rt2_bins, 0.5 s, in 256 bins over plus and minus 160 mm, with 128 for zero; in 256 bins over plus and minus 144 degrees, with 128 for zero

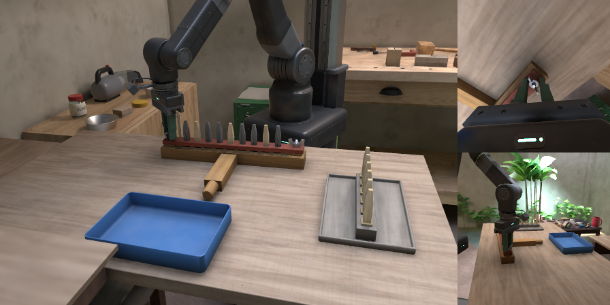R 504 -114 68, 0 0 -100, -30 -95 0, 23. Base. Camera 1161 692 469, -68 -61 -41, -65 76 -4

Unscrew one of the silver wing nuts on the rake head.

0 128 128 139 128 128 122 173 128 128 128
